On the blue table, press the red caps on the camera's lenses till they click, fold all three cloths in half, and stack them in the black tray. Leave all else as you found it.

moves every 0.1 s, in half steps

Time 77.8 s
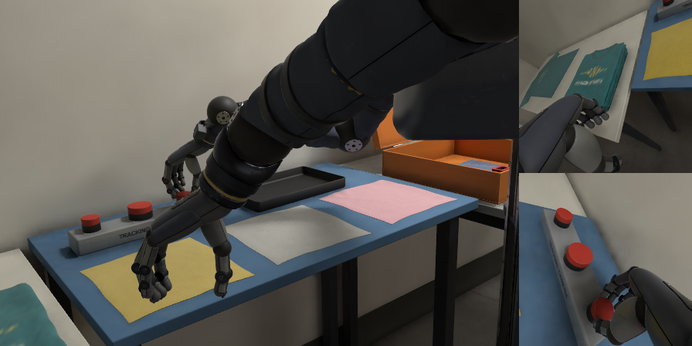C516 R452596548498600501403498524030t514525624i521570625m504571626r487564622l472566610e554566556 L479578395500600500598500480057t515490624i521417626m504417625r487417622l472415609e538495325

R502514500
R502520500
R500524500
R502522500
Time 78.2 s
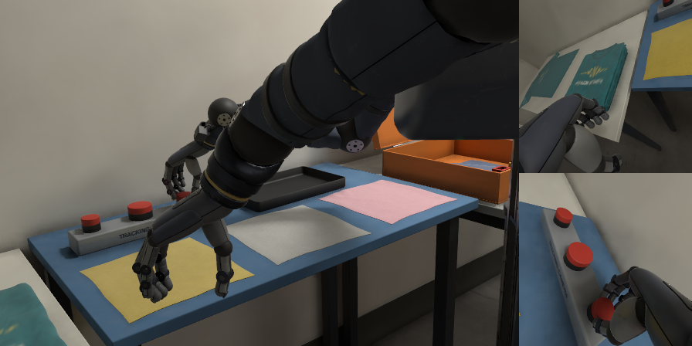C516 R452597548497600501403497524030t514525624i521570625m504571625r487564622l472566610e554566556 L479578395500600501598500480057t515490624i521417626m504417625r487417622l472415609e538495325

hold
hold
R502512500t503519495i500488497m500492498
R502502500t500501500i500500501m500499500
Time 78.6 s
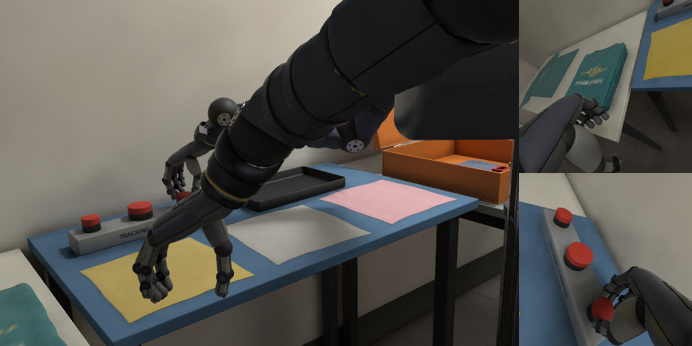C516 R452596549497600501403497524031t514525624i522570626m504571626r487564622l472566610e554566556 L479578395500600501598500480057t515490624i521417626m504417625r487417622l472415609e538496325

R502502500t500498500i500501500m500501500r500502500l500502500
Rt500497500i499502500m500502500r500503500l500503500
Rt500497500i500503500m500504500r500505500l500505500
Rt500491500i500507500m500508500r500512500l500512500
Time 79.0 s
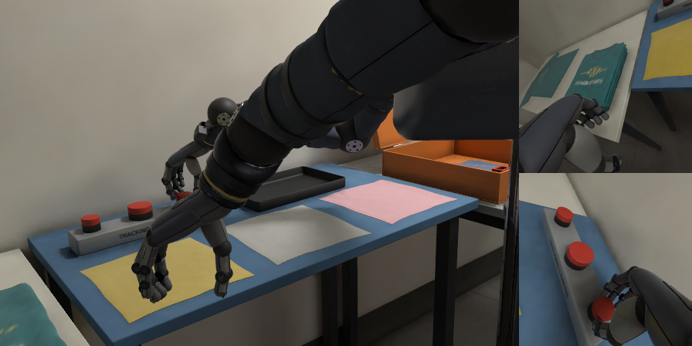C516 R452597548498600501403498524039t514521624i521574626m504575626r487568622l472570610e554566556 L479578395500600500598500480057t515490624i521417626m504417625r487417622l472415609e538495325

Rt501488500i500514499m500514499r500513500l500516500
Ri500509499m500508499r500513500
Rt501495500i500504500m500502500r500508500
R500498500t500499500i500499500
